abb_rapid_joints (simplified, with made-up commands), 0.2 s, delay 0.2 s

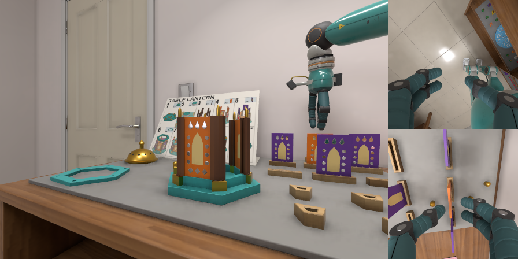R joints 127 105 -95 82 -81 94 -127, 474 -565 141, 8 -10 -99, 64 -76 12, 24, tips 0 -21 145, 12 20 147, -12 20 146. L joints 155 106 -92 122 -54 110 -37, 327 324 235, 0 0 -100, 0 -100 0, 35, tips 0 27 145, 12 -25 146, -12 -25 146. Torso joints 403. Base. Head -25 0. Camera 180 -37 123, 91 -42 0, -42 -91 0
T_ROB_R: MoveAbsJ [127.1,104.7,-95.4,82.1,-80.6,93.8,-127.1], v10, fine, tool0;
T_ROB_R: g_MoveTo 23.8;
T_ROB_R: Set_thumb [0.0,-21.1,145.3];
T_ROB_R: Set_index [11.5,19.7,146.6];
T_ROB_R: Set_middle [-11.5,19.8,146.3];
T_ROB_L: MoveAbsJ [154.8,105.6,-91.5,122.3,-53.7,110.1,-36.8], v10, fine, tool0;
T_ROB_L: g_MoveTo 35.2;
T_ROB_L: Set_thumb [0.0,26.8,145.3];
T_ROB_L: Set_index [11.5,-25.5,146.3];
T_ROB_L: Set_middle [-11.5,-25.5,146.3];
Set_torso [402.8];
Set_base [0.0,0.0,0.0];
Set_head [-24.6,0.0];

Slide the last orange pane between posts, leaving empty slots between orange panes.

T_ROB_R: MoveAbsJ [125.3,106.5,-95.9,86.9,-82.3,89.7,-124.4], v100, fine, tool0;
T_ROB_R: g_MoveTo 14.5;
T_ROB_R: Set_thumb [0.0,-16.6,144.3];
T_ROB_R: Set_index [11.5,15.7,146.1];
T_ROB_R: Set_middle [-11.5,16.3,145.8];
T_ROB_L: g_MoveTo 35.7;
T_ROB_L: Set_thumb [0.0,27.5,145.3];
T_ROB_L: Set_index [11.5,-26.0,146.1];
T_ROB_L: Set_middle [-11.5,-26.0,146.1];
Set_base [-0.1,0.1,0.0];
